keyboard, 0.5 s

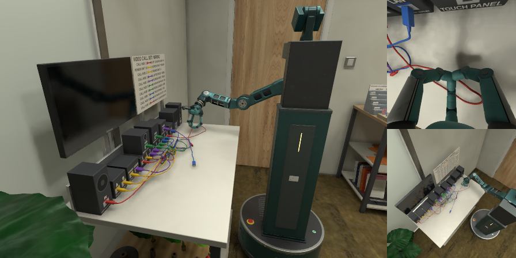R -15 507 1375, -23 94 -25, 63 34 70, 0, tips 0 -4 137, 7 4 137, -7 4 137. Base. Camera 535, 0 35 94, 100 1 0

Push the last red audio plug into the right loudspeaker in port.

> d10 r4 w36 e1 z6
